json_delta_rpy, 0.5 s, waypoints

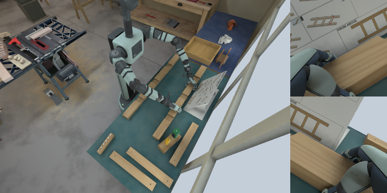R 668 -121 21, 3 45 -89, 100 -1 3, 81, tips 13 -7 104, 18 86 105, 3 86 105, -11 86 102. L 668 156 21, 4 -45 -89, -100 -2 -3, 80, tips 13 7 104, 18 -86 105, 4 -86 105, -10 -86 102. Base. Camera 818 -791 1206, -33 42 -84, 81 59 -2

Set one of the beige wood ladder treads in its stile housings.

{"right": {"position": {"x": -0.6, "y": -0.5, "z": 105.2}, "thumb": {"thumb_x": -0.1, "thumb_y": -0.1, "thumb_z": 0.0}, "index": {"index_x": 0.1, "index_y": -0.2, "index_z": 0.1}, "middle": {"middle_x": 0.1, "middle_y": -0.2, "middle_z": 0.0}, "ring": {"ring_x": -0.1, "ring_y": 0.7, "ring_z": 0.0}}, "left": {"position": {"x": -26.5, "y": -2.8, "z": 82.2}, "rotation": {"roll": -0.7, "pitch": 0.2, "yaw": 2.1}, "grip": 1.00, "thumb": {"thumb_x": -0.1, "thumb_y": 0.0, "thumb_z": 0.0}, "index": {"index_x": 0.0, "index_y": 0.1, "index_z": 0.0}, "middle": {"middle_x": 0.0, "middle_y": -0.1, "middle_z": -0.1}, "ring": {"ring_x": 0.1, "ring_y": -0.1, "ring_z": 0.0}}, "base": {"forward": -0.1, "left": -0.1, "turn_left": 0.0}}
